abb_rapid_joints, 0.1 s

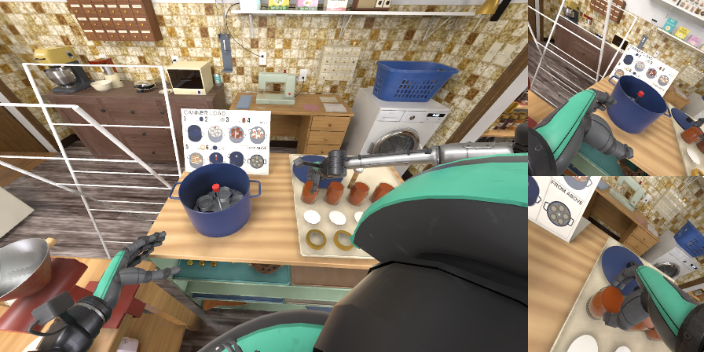R joints 38 94 -68 117 33 -50 93, 391 -463 102, 5 3 -100, 77 -63 2, 53, tips 15 12 124, 24 80 125, 6 81 125, -10 40 66, -21 39 59. L joints -25 25 -8 134 46 -39 43, 355 57 174, 13 -87 -47, -99 -14 -1, 90, tips 15 6 124, 21 -99 126, 4 -100 125, -12 -100 122, -28 -100 105. Torso joints 394. Base. Head -32 42. Camera 77 -44 599, 62 -39 -68, -52 -85 1
T_ROB_R: MoveAbsJ [37.6,94.3,-68.4,116.9,32.8,-50.3,93.5], vmax, fine, tool0;
T_ROB_R: g_MoveTo 53.5;
T_ROB_R: Set_thumb [14.7,12.3,124.4];
T_ROB_R: Set_index [23.9,80.2,125.3];
T_ROB_R: Set_middle [6.3,81.2,125.2];
T_ROB_R: Set_ring [-9.6,40.0,66.1];
T_ROB_R: Set_little [-21.4,39.4,59.2];
T_ROB_L: MoveAbsJ [-25.2,24.9,-8.2,134.3,46.1,-38.8,42.8], vmax, fine, tool0;
T_ROB_L: g_MoveTo 90.1;
T_ROB_L: Set_thumb [15.2,5.9,124.0];
T_ROB_L: Set_index [21.0,-99.0,125.6];
T_ROB_L: Set_middle [4.1,-99.5,125.3];
T_ROB_L: Set_ring [-12.4,-100.0,121.6];
T_ROB_L: Set_little [-28.0,-99.6,104.8];
Set_torso [394.4];
Set_base [0.0,0.0,0.0];
Set_head [-31.5,42.3];

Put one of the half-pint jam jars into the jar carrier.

T_ROB_R: MoveAbsJ [37.6,94.2,-68.5,116.9,32.7,-50.3,93.5], vmax, fine, tool0;
T_ROB_R: g_MoveTo 35.9;
T_ROB_R: Set_thumb [16.7,40.3,118.4];
T_ROB_R: Set_index [22.9,66.2,123.3];
T_ROB_R: Set_middle [6.3,69.2,122.2];
T_ROB_R: Set_ring [-9.7,39.9,63.4];
T_ROB_R: Set_little [-20.4,39.4,56.2];
T_ROB_L: Set_thumb [15.4,5.9,124.0];
T_ROB_L: Set_index [21.0,-99.2,125.6];
T_ROB_L: Set_middle [4.0,-99.7,125.2];
T_ROB_L: Set_ring [-12.5,-99.8,121.6];
T_ROB_L: Set_little [-28.1,-99.3,104.4];
Set_base [-0.1,0.0,0.0];
